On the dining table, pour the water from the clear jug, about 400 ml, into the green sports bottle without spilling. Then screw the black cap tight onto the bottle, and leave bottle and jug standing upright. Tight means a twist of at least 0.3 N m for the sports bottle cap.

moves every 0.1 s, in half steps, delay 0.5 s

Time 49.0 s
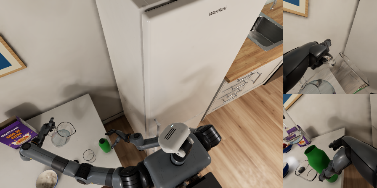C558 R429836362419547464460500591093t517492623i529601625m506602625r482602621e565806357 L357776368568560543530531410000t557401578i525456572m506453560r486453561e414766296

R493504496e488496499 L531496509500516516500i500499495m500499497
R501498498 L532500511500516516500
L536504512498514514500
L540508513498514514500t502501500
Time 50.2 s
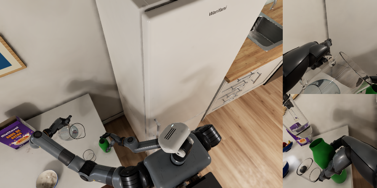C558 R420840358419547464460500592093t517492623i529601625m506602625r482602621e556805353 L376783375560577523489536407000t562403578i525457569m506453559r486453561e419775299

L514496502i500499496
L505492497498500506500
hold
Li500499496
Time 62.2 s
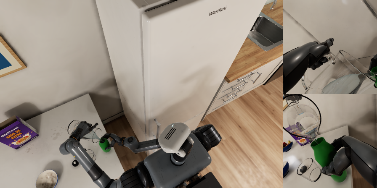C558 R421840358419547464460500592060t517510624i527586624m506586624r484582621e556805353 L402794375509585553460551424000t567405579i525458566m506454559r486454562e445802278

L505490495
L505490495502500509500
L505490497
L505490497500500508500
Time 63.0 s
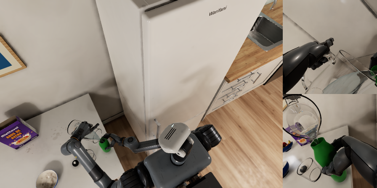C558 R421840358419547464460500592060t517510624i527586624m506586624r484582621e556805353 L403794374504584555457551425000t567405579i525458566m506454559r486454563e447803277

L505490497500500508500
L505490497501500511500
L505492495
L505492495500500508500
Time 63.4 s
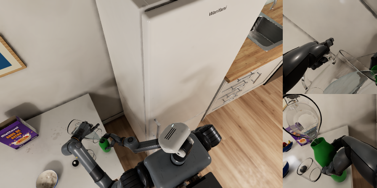C558 R421840358419547464460500592060t517510624i527586624m506586624r484582621e556805353 L403793374503583555456551426000t567405579i525458566m506454559r486454563e448803276

Rt502534493i498480498m500488498 L505490495500500508500
L505490497502500509500
L505490497502500509500
L505490495502500509500
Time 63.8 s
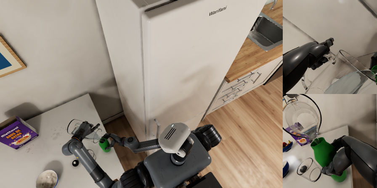C558 R421840358419547464460500592060t517510624i527586624m506586624r484582621e556805353 L404793374500583556455550426000t567405579i525458566m506454559r486454563e448803276

L505490495
L505492497502500509500
L507490498
L507490496500500508500
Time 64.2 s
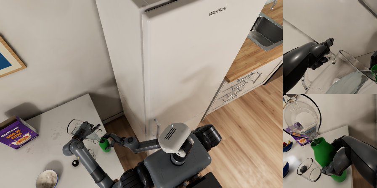C558 R421840358419547465460500592060t517510623i527586624m506586624r484582621e556805353 L404793374498582557454550427000t567405579i525458566m506454559r486454563e449804275

L505492495500500508500
L505492497502500509500
L505492497
L505492495500500508500
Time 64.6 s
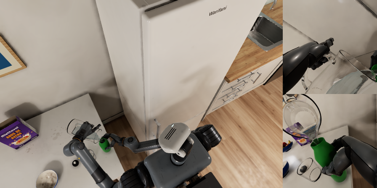C558 R421840358419547465460500592060t517510624i527586624m506586624r484582621e556805353 L405792374496582558452549427000t567405579i525458566m506454559r486454563e449804274

hold
hold
hold
hold
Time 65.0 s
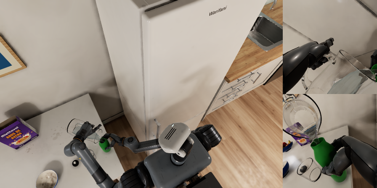C558 R421840358419547464460500592060t517510624i527586624m506586624r484582621e556805353 L405792374494581559451549428000t567405579i525458566m506454559r486454562e450804274

hold
hold
hold
hold
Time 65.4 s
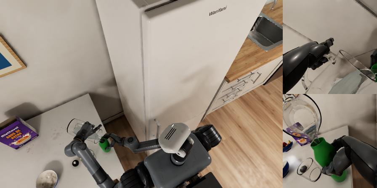C558 R421840358419547465460500592060t517510624i527586624m506586624r484582621e556805353 L406791373493581558451548428000t567405579i525458566m506454559r486454563e450804273

hold
L507492498502500507500
L512490495502500509500
L512490493502500509500
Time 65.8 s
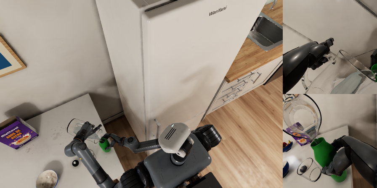C558 R421840358419547465460500592060t517510624i527586624m506586624r484582621e556805353 L406791373493581558451548428000t567405579i525458566m506454559r486454563e450804273

L512490495502500509500
L509490496502500509500
R502498499 L507492496502500509500
L507492496502500509500
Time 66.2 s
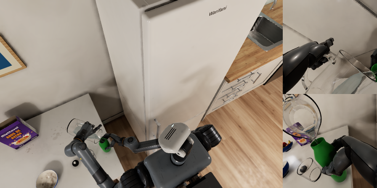C558 R421840358419547464460500592060t517510624i527586624m506586624r484582621e556805353 L406791373493580559450548428000t567405579i525458566m506454559r486454562e451805273

L507492496502500509500
L507492496500500508500
L505492495500500508500
L505492495502500509500
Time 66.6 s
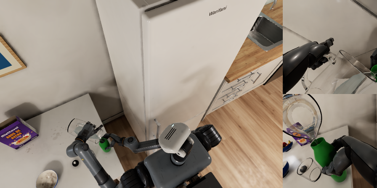C558 R421840358419547465460500592060t517510624i527586624m506586624r484582621e556805353 L408790373490579560449548429000t567405579i525458565m506454559r486454563e453805272

L507492496502500509500
L507492496502500509500
L507492498502500509500
L507492498502500509500
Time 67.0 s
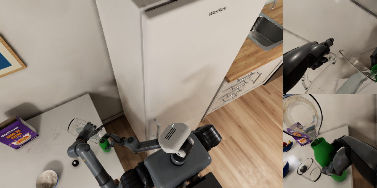C558 R421840358419547465460500592060t516510624i527586624m506586624r484582621e557805353 L409790372488578561447547429000t567405579i525458565m506454559r486454563e453805271

L507492498502500509500
L507492496502500509500
L505492495502502509500
L505494495502502509500
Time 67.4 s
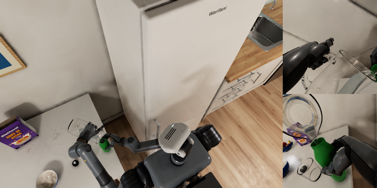C558 R421840358419547465460500592060t516510624i527586624m506586624r484582621e556805353 L410790372485577562446546430000t567405579i525458565m506454559r486454563e455806270

L507494496500500508500
L507494496500500508500
L507492498502500509500
hold
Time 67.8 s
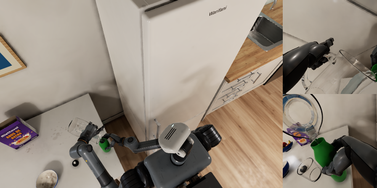C558 R421840358419547464460500592060t516510624i527586624m506586624r484582621e556805353 L410789372483576563444545430000t567405579i525458565m506454559r486454562e456806269

hold
L503494497
hold
hold
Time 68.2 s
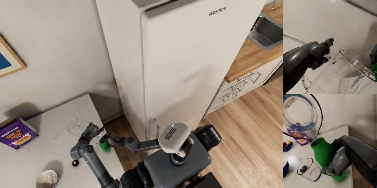C558 R421840358419547464460500592060t516510624i527586624m506586624r484582621e556805353 L411789371481575564443544431000t567405579i525458565m506454559r486454563e457806268

hold
hold
L502494499
hold
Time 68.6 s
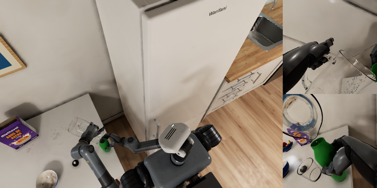C558 R421840358419547464460500592060t516510624i527586624m506586624r484582621e556805353 L411789371480574564442544431000t567405579i525458565m506454559r486454563e457806268

hold
hold
hold
hold
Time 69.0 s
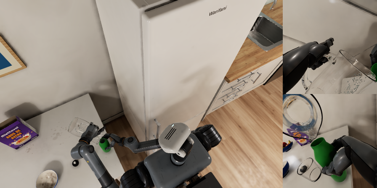C558 R421840358419547465460500592060t516510624i527586624m506586624r484582621e556805353 L411789371480574564442544431000t567405579i525458565m506454559r486454563e457806268

hold
hold
hold
hold
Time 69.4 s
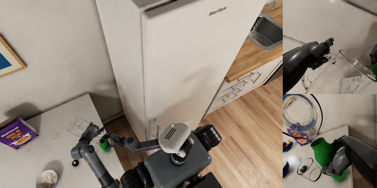C558 R421840358419547465460500592060t516510624i527586624m506586624r484582621e556805353 L411789371480574564442544431000t567405579i525458565m506454559r486454563e457806268

hold
hold
hold
hold
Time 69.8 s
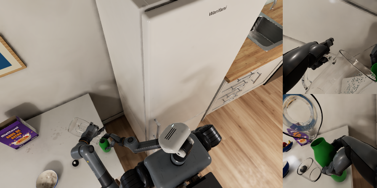C558 R421840358419547465460500592060t516510624i527586624m506586624r484582621e556805353 L411789371480574564442544431000t567405579i525458565m506454559r486454563e457806268

hold
hold
L498494499498500501500
L493492502497500497500
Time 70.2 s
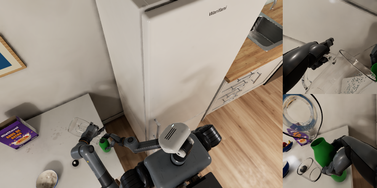C558 R421840358419547465460500592060t516510624i527586624m506586624r484582621e556805353 L411789371480574564442544431000t567405579i525458565m506454559r486454563e457806268

L489490503496500493500e486498521
L486492504494500490500e483496522
L483490508493500488500e474492520
L479490509492500483500e467488520
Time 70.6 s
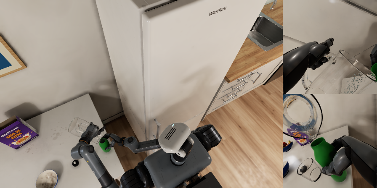C558 R421840358419547465460500592060t516510624i527586624m506586624r484582621e556805353 L411789371480574564442544431000t567405579i525458565m506454559r486454563e456806268

L474490509491500481500e464486525
L472490511489500478500e461482528
L465488513488498476500e456478531
L461488514487498471500e453474535
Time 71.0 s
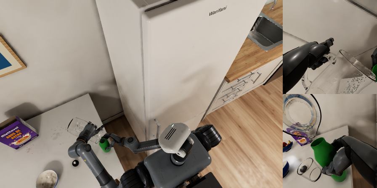C558 R421840358419547465460500592060t516510624i527586624m506586624r484582621e556805353 L408789372487578561447546429000t567405579i525458565m506454559r486454562e452805273

L458490517486500469500e452468538
L453492518486500469500e453464541
L451492519487500471500e455460541
L450494521487498471500e457458542
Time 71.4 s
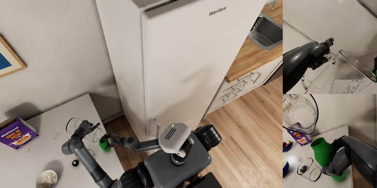C558 R421840358419547465460500592060t516510624i527586624m506586624r484582621e556805353 L403788375503584555455550426000t567405579i525458565m506454559r486454562e444801279

L445502526492490471500e466462540
L439512531497484472500r500498497e475466539
L441514531500478477500e483474531
L451514528503474480500e494486521
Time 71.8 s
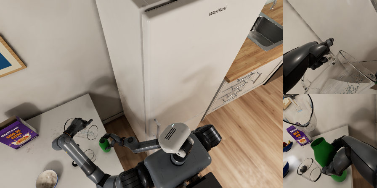C558 R421840358419547465460500592060t516510624i527586624m506586624r484582621e556805353 L393787379524586546469552420000t567405579i525458566m506454559r486454562e433794289

L457514521503472480500e502496515
L462512516505470481500r500498497e506504510
L464512517505470481500m500499497e509508507
L467514516505470481500e511510505
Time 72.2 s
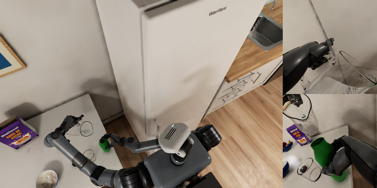C558 R421840358419547465460500592060t516510624i527586624m506586624r484582621e557805353 L381790385542579544488553416000t567405579i525458566m506454559r486454562e427786298

L467514514505468483500i500499496r500498497e516514502
L470514510507468483500e518516501
L471514508507468483500e520520502
L473514509507468483500i500499496r500498497e522522504
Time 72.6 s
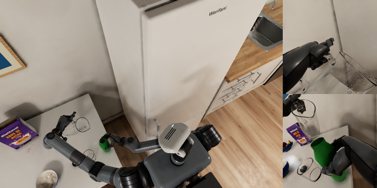C558 R421840358419547465460500592060t516510624i527586624m506586624r484582621e557805353 L371793390545570556515556418000t567405579i525458566m506454558r486455561e428785301

L473514507506468485500m500499497e524522503
L473514507508468486500r500498497
L476516506508466486500
L476518504509466484500r500498497
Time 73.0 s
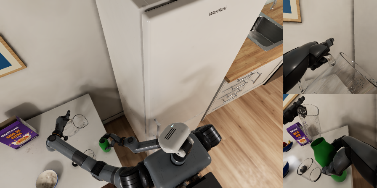C558 R421840358419547465460500592060t516510624i527586624m506586624r484582621e556805353 L364797394541559569541555428000t568406579i525459565m506454558r486455560e431788302

L476518504509468484500i500498496
L478516506511468484500r500498497
L478518506510468486500
L480518505510468486500i500498496
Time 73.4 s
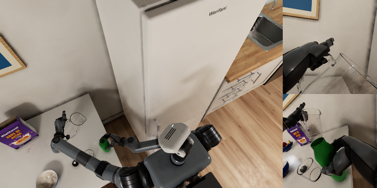C558 R421840358419547465460500592060t516510624i527586624m506586624r484582621e557805353 L357801397531549581564553444000t568406579i525460564m506455557r486456558e436792303

L480516505511468484500r500498497
L480518505513468485500m500498497
L480518505513468483500i500498496
L482520505513470483500
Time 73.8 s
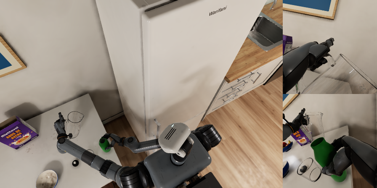C558 R421840358419547465460500592060t516510624i527586624m506586624r484582621e556805353 L351805399516538591581548466000t568406579i524460564m506455557r486456557e442795306

L482518505513472485500m500498497r500498498
L482518503513472485500i500498496
L482516503513474485500
L486514506512476487500r500498498
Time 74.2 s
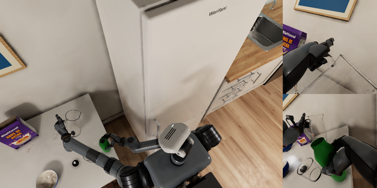C558 R421840358419547465460500592060t516510624i527586624m506586624r484582621e556805353 L345809400498528596591540491000t568406579i524461564m506455556r486457556e447796311

L486518504510480488500i500497495m500498497
L490526506510484488500
L495534505507490491500
L499536504r500498498
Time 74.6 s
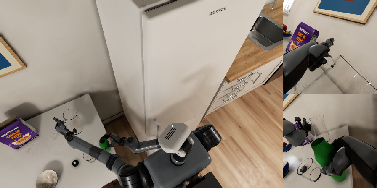C558 R421840358419547465460500592060t516510624i527586624m506586624r484582621e556805353 L340813401480518596595529514000t568406579i524462563m506456556r486457556e449795316

L499530502
L501520502501500498500
hold
L503506503r500498497
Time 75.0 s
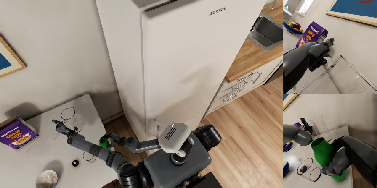C558 R421840358419547465460500592060t516510624i527586624m506586624r484582621e556805353 L336819401468513594593521529000t568406579i524462563m506456555r486457556e447790321

hold
hold
Li500498496
hold
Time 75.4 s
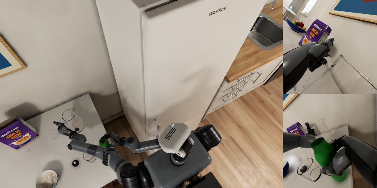C558 R421840357419547465460500592060t516510623i527586624m506586624r484582621e557805353 L336824401467512594593520530000t568406579i524462562m506456555r486457556e441786321

hold
hold
hold
hold
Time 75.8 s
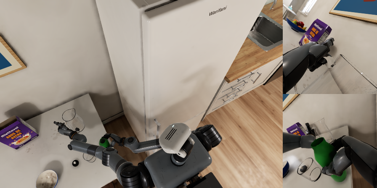C558 R421839357419547465460500592059t516510623i527586624m506586624r484582621e557805353 L336824401467512594593520530000t568406579i524462562m506456555r486458555e442786321

hold
hold
hold
hold
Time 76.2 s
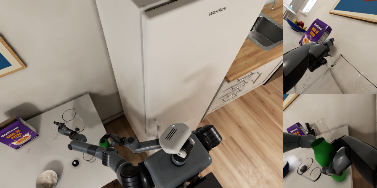C558 R421839357419547465460500592059t516510623i527586624m506586624r484582621e557805353 L336824401467513594593520530000t568406579i524462562m506456555r486458555e442786321

hold
hold
hold
hold
